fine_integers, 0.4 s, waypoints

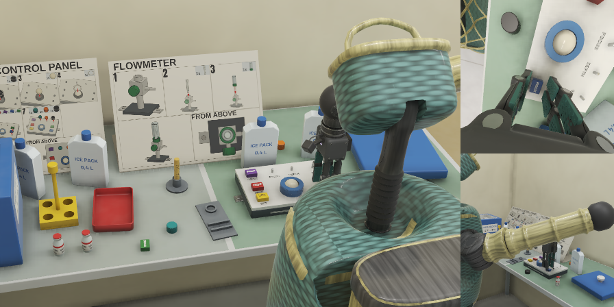R 576 -182 75, 0 1 -100, 100 -6 0, 32. Camera -678 508 1109, 78 -27 -57, -30 -95 4
57605,-18197,7498,-22852,-21551,-113,3163

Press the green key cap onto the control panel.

56740,-10208,11290,-23048,-21417,-50,3162
